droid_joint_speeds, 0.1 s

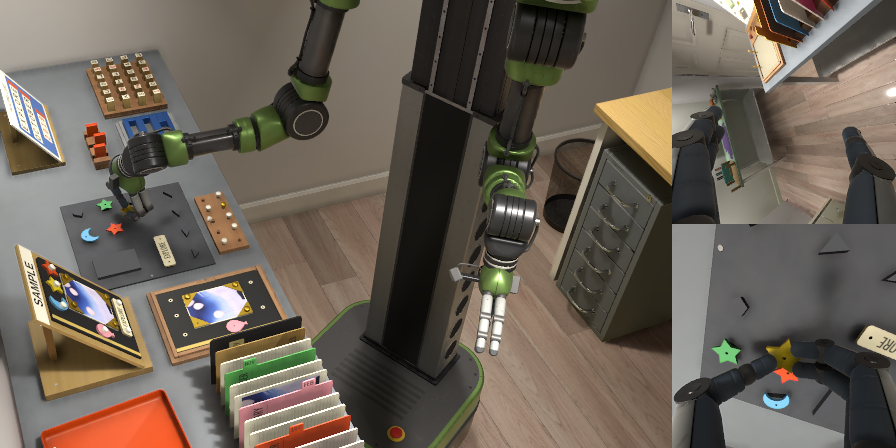R joints 32 4 84 -41 -69 -110, 417 -524 31, 0 -7 -100, 6 100 -7, 13, tips 0 -16 129, 12 15 130, -12 15 130. L joints 26 -18 138 0 -110 -1, 404 373 240, 69 32 -65, -59 -28 -76, 126, tips 0 75 145, 12 -74 147, -12 -74 147. Torso joints 740. Base. Camera 1414 687 1434, -62 -40 -68, -60 80 8

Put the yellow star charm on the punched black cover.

[-0.61, 0.18, -0.22, -0.13, -0.79, 0.92, 1.00, 0.000, 0.000, 0.000, 0.000, 0.000, 0.000, 0.000, 0.000, 0.000, 0.00, 0.00, 0.00, 0.00, 0.00, 0.00, 0.00, 0.000, 0.000, 0.000, 0.000, 0.000, 0.000, 0.000, 0.000, 0.000, 0.000, 0.000, 0.000, 0.00]
